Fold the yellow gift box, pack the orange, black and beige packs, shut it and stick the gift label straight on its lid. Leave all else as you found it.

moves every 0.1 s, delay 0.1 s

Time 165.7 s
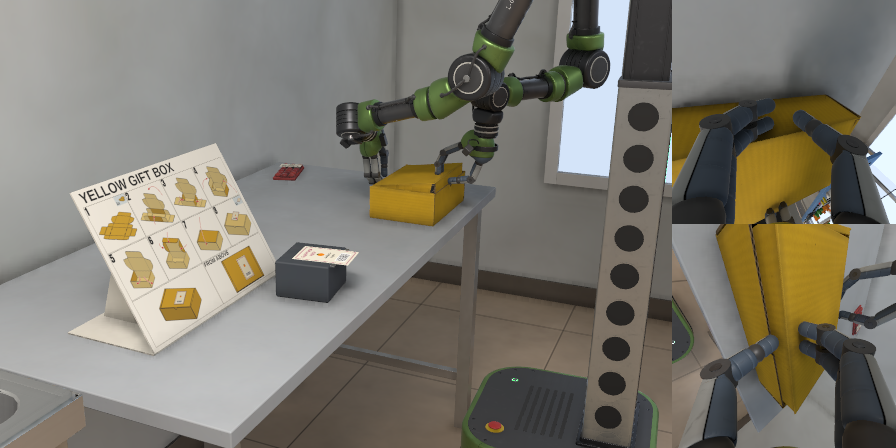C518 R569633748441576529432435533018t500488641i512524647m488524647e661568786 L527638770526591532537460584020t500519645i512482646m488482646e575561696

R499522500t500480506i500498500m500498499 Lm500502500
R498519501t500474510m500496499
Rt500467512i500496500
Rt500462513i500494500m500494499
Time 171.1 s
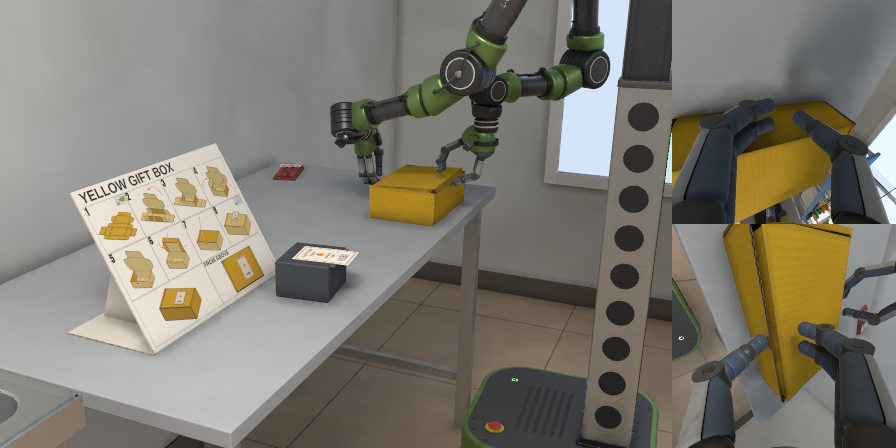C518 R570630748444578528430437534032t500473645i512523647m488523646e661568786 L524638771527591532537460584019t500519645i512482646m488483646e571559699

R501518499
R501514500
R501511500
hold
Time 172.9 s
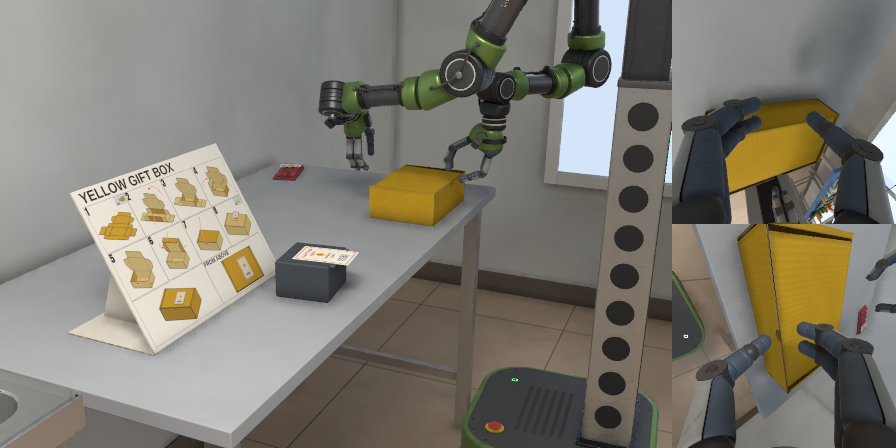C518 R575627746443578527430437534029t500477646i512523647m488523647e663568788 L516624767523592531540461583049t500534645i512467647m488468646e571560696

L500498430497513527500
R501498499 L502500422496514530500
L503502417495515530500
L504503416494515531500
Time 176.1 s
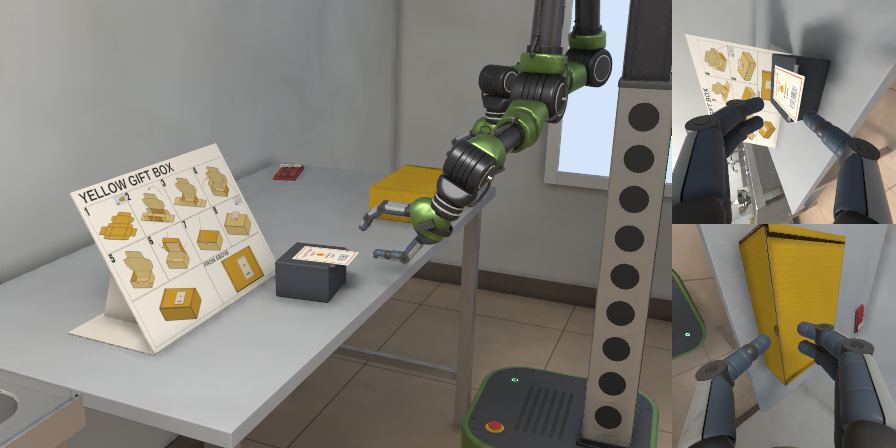C518 R576624745443578527430437534029t500476646i512523647m488523647e663568789 L516629614412538528536593489042t500530645i512471647m488470646e604569671

L485531503508499526500t500495500i500505500m500504500
L479527506507498523500i500505500m500504500
L475519507505498518500t500496500i500505500m500504500
L476512508504499513500t500496500i500505500m500504500
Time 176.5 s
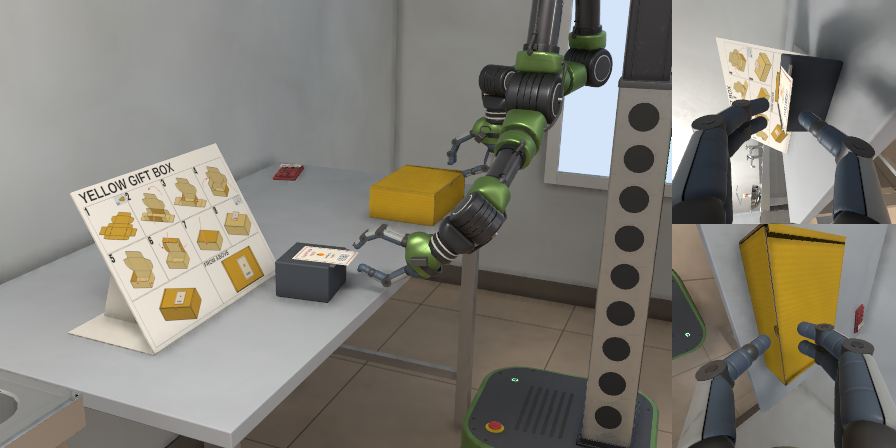C518 R576624745443578527430437534029t500476646i512523647m488523647e663568789 L510638615405510530509600497032t500525645i512476647m488475646e599568663

L483506506t500496500i500505500m500504500
L491502504t500496500i500505500m500504500
Lt500496500i500505500m500504500
Lt500496500i500505500m500504500
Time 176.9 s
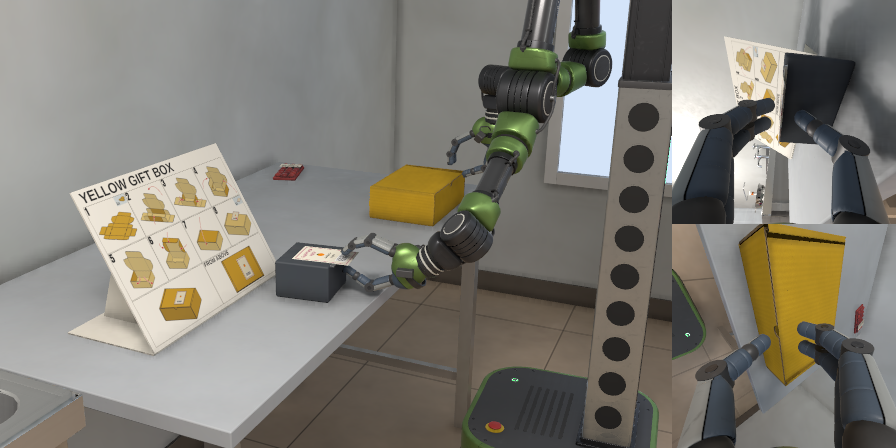C518 R576624745444578527430437533029t500476646i512523647m488523647e663568789 L504640617404501530501600500022t500520645i512482647m488479646e594566655

Lt500496500i500505500m500504500
Lt500496500i500505500m500504500
Lt500496500i500505500m500504500
Lt500496500i500505500m500504500
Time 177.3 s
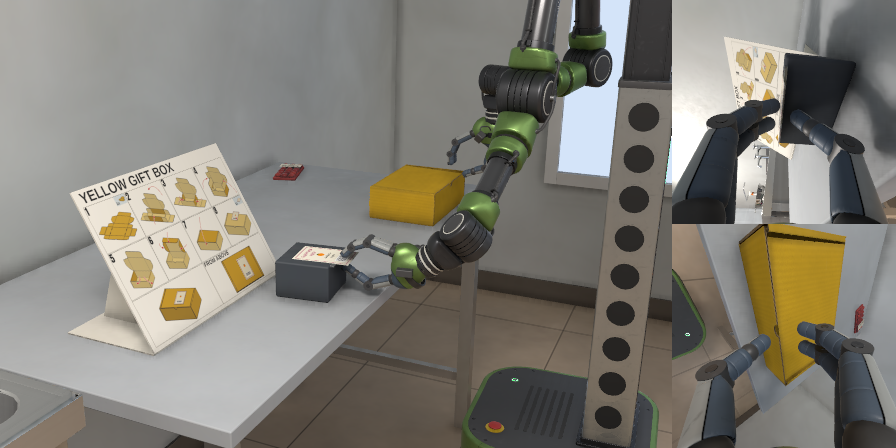C518 R576624745443578527430437534029t500476646i512523647m488523647e663568789 L504640617405501530501600500012t500515645i512488647m488484646e594566655

Lt500496500i500505500m500504500
Lt500496500i500500499m500504500
Lt500496500i500500499m500504500
Lt500496500m500504500
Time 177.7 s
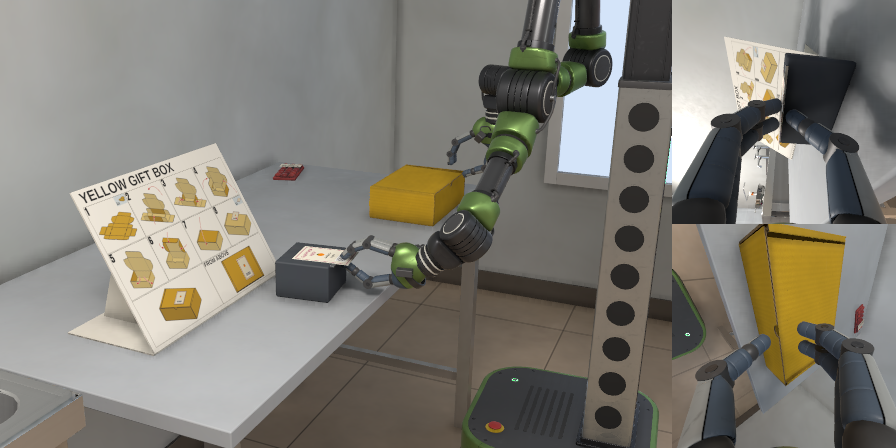C518 R576624745443578527430437534029t500476646i512523647m488523647e663568789 L504640617405501530501600500005t500510645i512489647m488488646e594566655

Lt500496500m500502500
Lt500499499i500503499
Lt500497498i500505498m500504498
Lt500495496i500507497m500506497
Lt500495497
R501500501500501500500 L501499500t500495498i500507498m500506498
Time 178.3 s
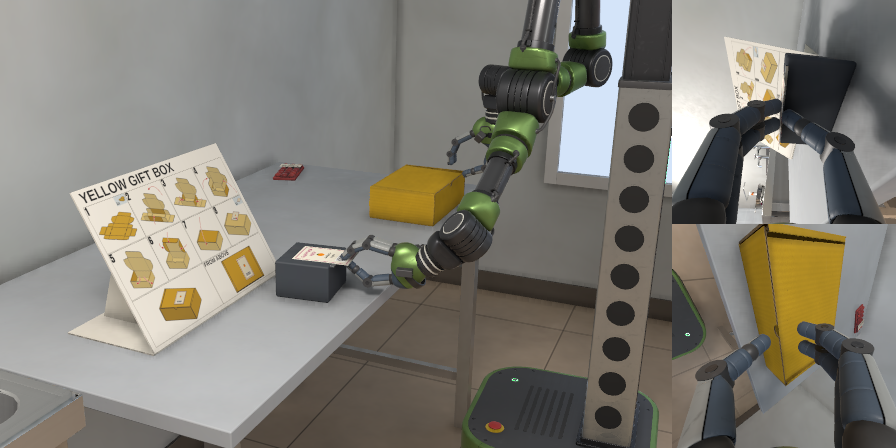C518 R576624745443578527430437534029t500476646i512523647m488523647e663568789 L504640617405501530501600500000t500506643i512490646m488490646e594566655

R499499504498505499500 L503496500499500498500
R496499508495509498500 L505492499498500495500
R494498512493513497500 L507485499497500492500
R493498514491514496500 L509479498497500489500
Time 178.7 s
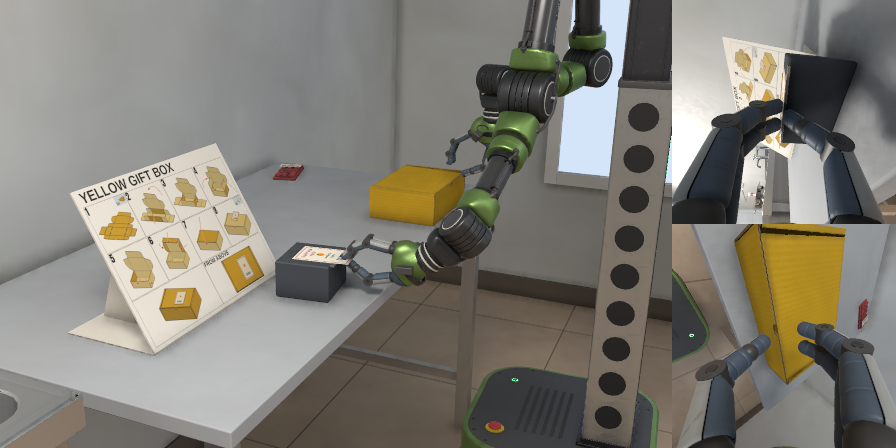C518 R575624746446579528431439539029t500476646i512523647m488523647e663568788 L504639617405504530504600499000t500506644i512492646m488491646e595566657

R494498515491515496500 L512470497t500493497
R494498515491516496500 L512462497
R494498514491516497500 L510459500500499501500
R493498514491516497500 L507460505501499505500
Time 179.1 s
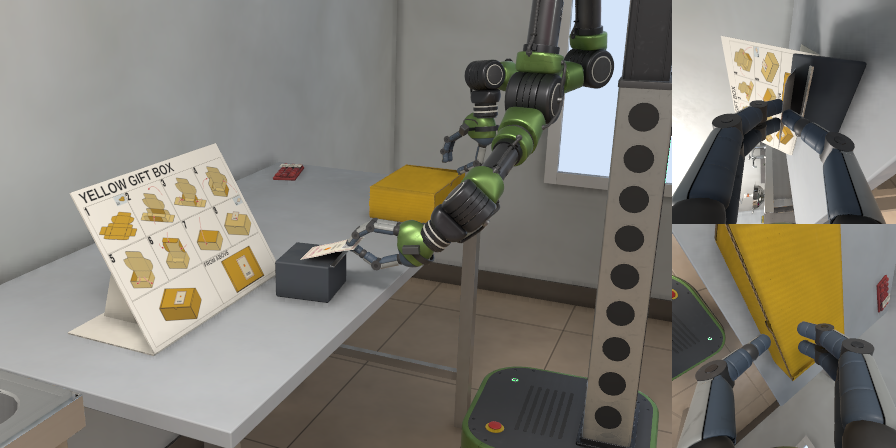C518 R573624751455584528436447556029t500476646i512523647m488523647e663568786 L508630616405513529512599497000t500505644i512492646m488492646e600568665

R493498514490516497500 L501469518502498506500
R493498514490516496500 L495479532501498504500
R493498514490516496500 L489488549500497502500
R493498514490515497500 L485493561499496500500
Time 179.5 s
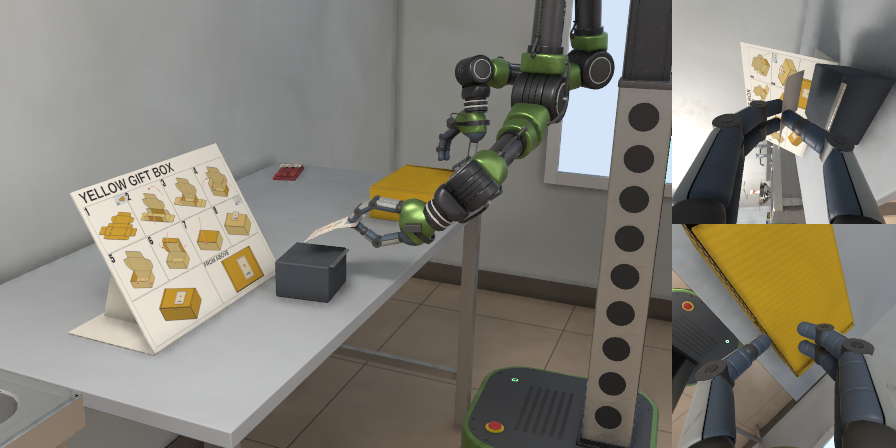C518 R571623755463589526446456572029t500476646i512523647m488523647e663568784 L507621622404508528508600498000t500505644i512492646m488492646e605569672

R494498514490515497500 L484497569499496499500
R494498514490515497500 L484499572499496499500
R494498514490516497500 L485501573499497498500
R494498514490516497500 L486503574499497498500
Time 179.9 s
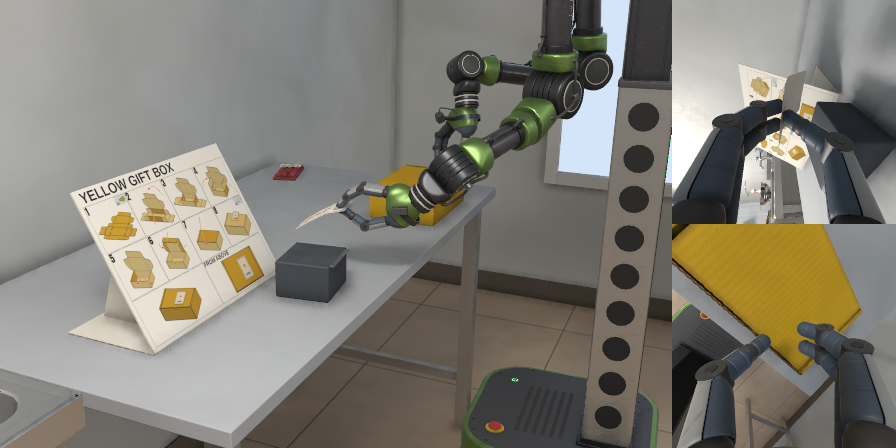C518 R569623759471593522457467584029t500476646i512523647m488523647e662569782 L502620643403510523510599497000t500505644i512492646m488492646e614569683

R494498514490516497500 L487504574
R494498515490516497500 L490505575500499499500
R494498515490516498500 L493505575500499499500
R493499515490515498500 L498505575500500499500
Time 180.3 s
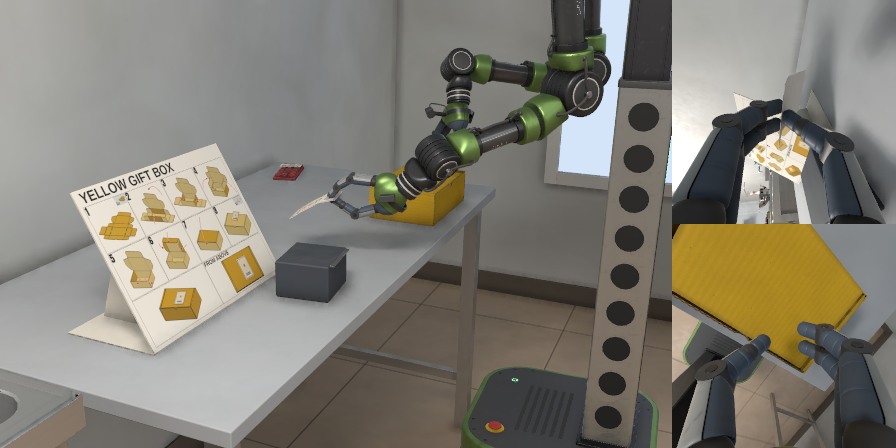C518 R567623764477596516472478593029t500476646i512523647m488523647e660569780 L497622666403513520512599496000t500505644i512492646m488492646e624567684

R494499514490515498500 L505503574
R494499514490515498500 L513501573500502500500
R495498514490516498500 L523498571500503501500
R495498515490516498500 L532496568
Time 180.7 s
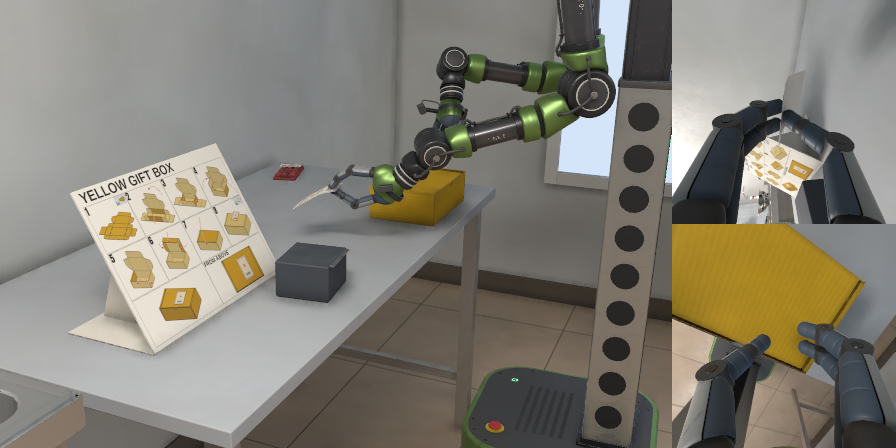C518 R564622768482598508488489599029t500476646i512523647m488523647e659569779 L498623690403514520513599496000t500505644i512492646m488492646e630567677

R495499515489516498500 L540494564501504502500
R494499515489515499500 L545492560501505502500
R494499515489515499500 L549491556501506502500
R494499515490515499500 L552491554502507502500
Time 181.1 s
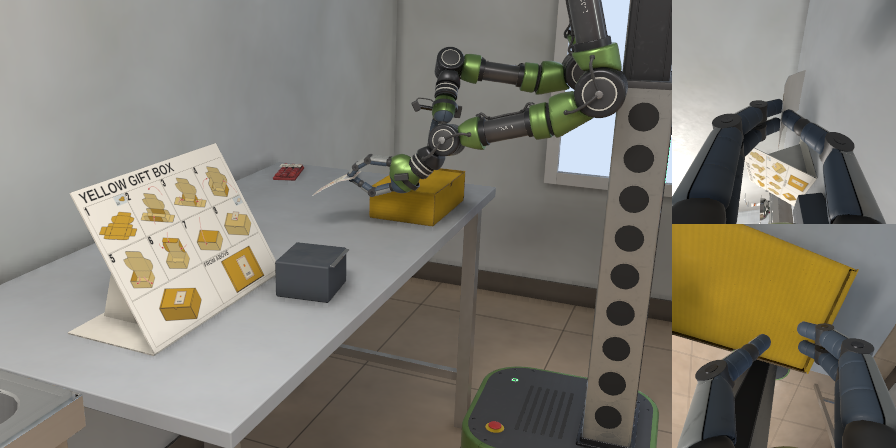C518 R563622772484599501503500600029t500476646i512523647m488523647e657569778 L508622708404513524512599495000t500505644i512492646m488492646e635565667

R495499515490515499500 L553491552502507502500
R495499514489515499500 L555492551502508502500
R495499514489515499500 L556493550502508502500
R495499514489515499500 L557494550502507502500
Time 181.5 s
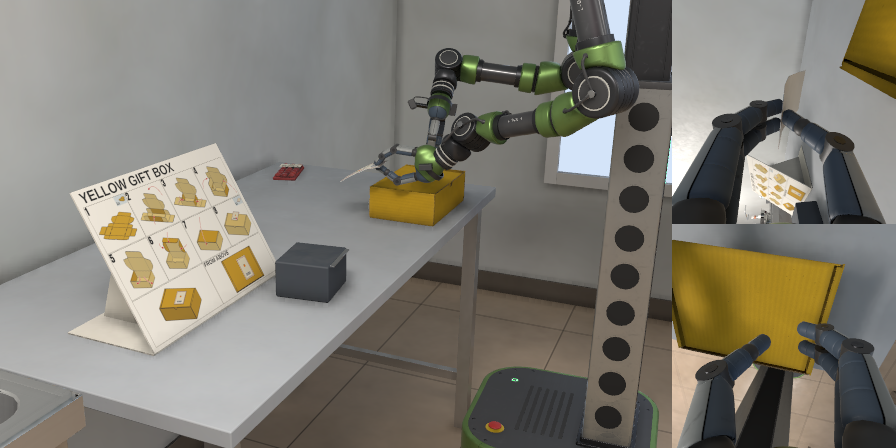C518 R561622777485598490521513597029t500476646i512523647m488523647e656569777 L527619727406510532510599496000t500505644i512492646m488492646e632563653

R495499515489515500500 L557496549502507503500
R496499514490514500500 L557498548502506503500
R497500511493511500500 L557501546502506503500
L555504543502505503500
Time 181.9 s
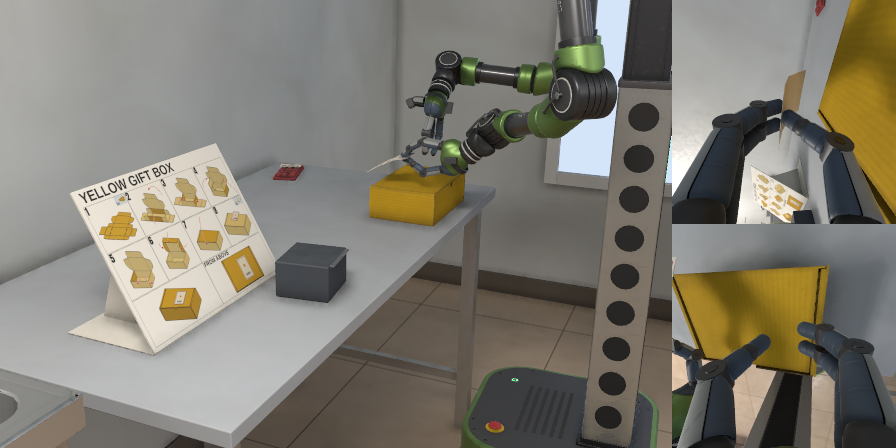C518 R559622781483597481537524590029t500476646i512523647m488523647e655569777 L545618743408507538507600497000t500505644i512492646m488492646e619563645

L549505538501505503500
L541506530
L527504520
L515502511501501501500
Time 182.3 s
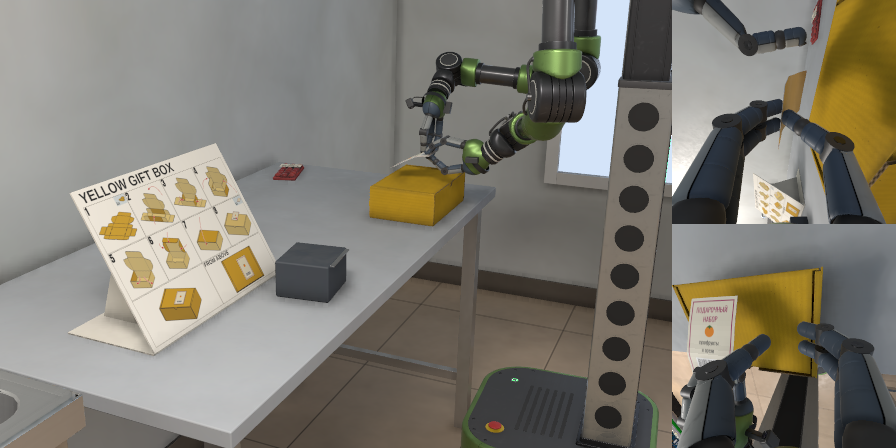C518 R558622782483596480540526588029t500476646i512523647m488523647e655569777 L560619755410504542503600498000t500505644i512492646m488492646e608566651

hold
hold
hold
L501500499
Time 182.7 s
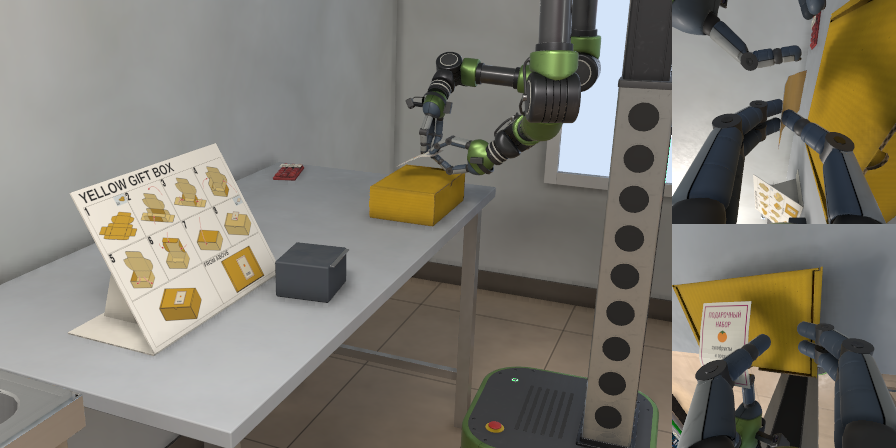C518 R558622782483596480540526588029t500476646i512523647m488523647e655569777 L562620757410503543503600499000t500505644i512492646m488492646e606566654

R501499500 L501500500
R503499504 L501500503
R504499508 L502500508m500503499
R505500509 L502501509
R504500508 L502502508500500499500
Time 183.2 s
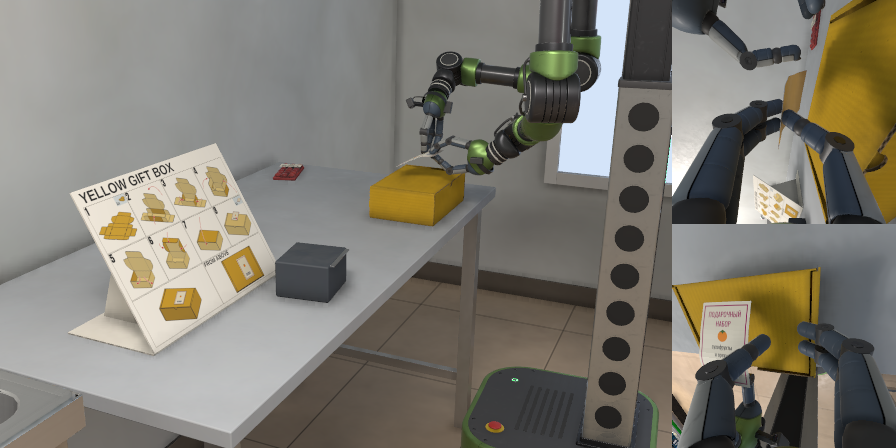C518 R559622783483596480540526588029t500476646i512523647m488523647e655569777 L562620757410503543503600499000t500505644i512492646m488492646e606567655

R501500502501500499500 L501506506499500499500
R497500495502500498500 L501510503499500497500
R492501487504500497500 L500511501496500493500
R488501481506500496500 L500509499494500487500
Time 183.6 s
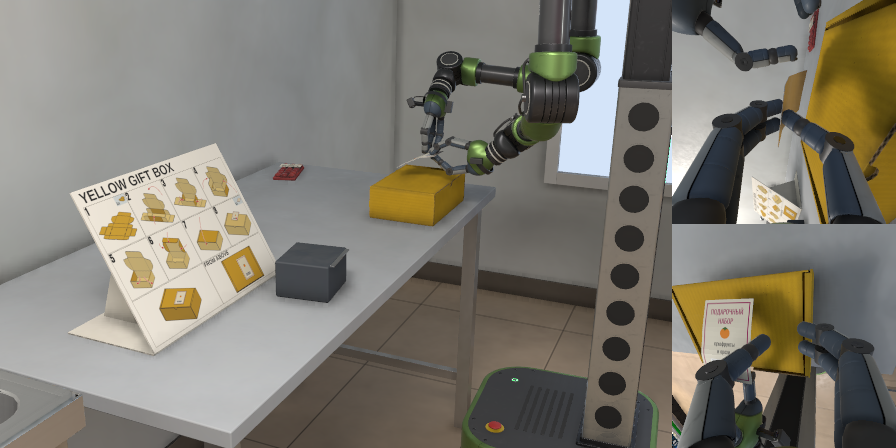C518 R559622785483597480540525588029t500476646i512523647m488523647e655569777 L562622760410504543504600498000t500505644i512492646m488491646e607567657

R484502474508500494500 L500507499491500482500
R480502469510501493500 L500507499489500478500
R478506467512501491500 L500509500488500475500
R478510468513501491500 L500511501487500473500
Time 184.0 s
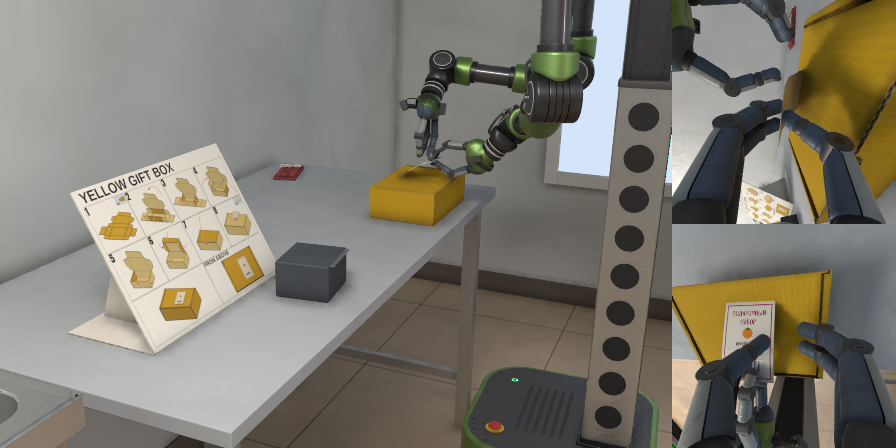C518 R555623778489599488542515590029t500476646i512523647m488523647e651569779 L562625760412523542520597490000t500505644i512492646m488491646e608567657

R482515472510501493500 L500513501488500473500
R487519477 L500512501489500475500
R493521484 L501509501492500482500
R498521491501500500500
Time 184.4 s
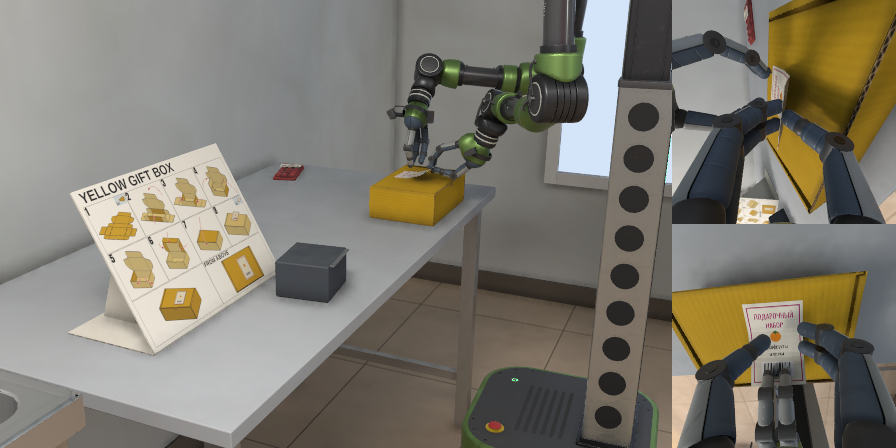C518 R548627769498600500543501590029t500476646i512523647m488523647e643569779 L562630760423552536547585478000t500505644i512492646m488491646e611568660

R500519496
R501517499
R501512499
Rt500499500
